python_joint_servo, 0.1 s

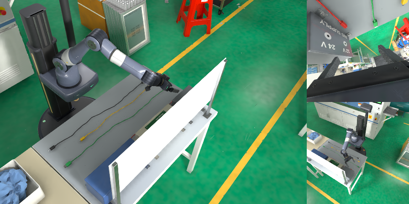R joints -14 50 56 52 57 -84, 661 304 135, 20 73 -66, -96 26 0, 110. Torso joints 397. Base. Camera 1277 -707 1345, -38 53 -76, 76 64 6
arm.servo_j([-0.248, 0.877, 0.986, 0.901, 0.997, -1.461])
arm.gripper.move(0.110)
torso.move(0.397)
base.move(0.000, 0.000, 0.000)

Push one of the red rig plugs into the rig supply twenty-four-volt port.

arm.servo_j([-0.247, 0.867, 0.983, 0.894, 1.006, -1.449])
torso.move(0.370)
